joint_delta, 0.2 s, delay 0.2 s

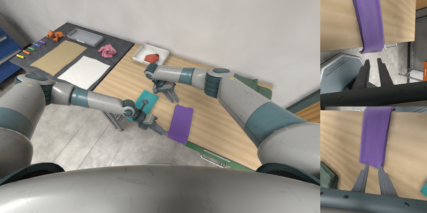R joints 63 3 -94 61 62 -107 -99, 582 -96 889, -18 -53 -83, 26 78 -56, 28. L joints 63 33 -116 109 82 -24 49, 368 -15 877, -22 -66 -72, -23 -68 69, 23. Torso joints 901. Base. Head 0 60. Camera 124 1 1609, 50 0 -87, 0 -100 0

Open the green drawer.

R500502501506500499503500 L500500500501496499505500 B496499494
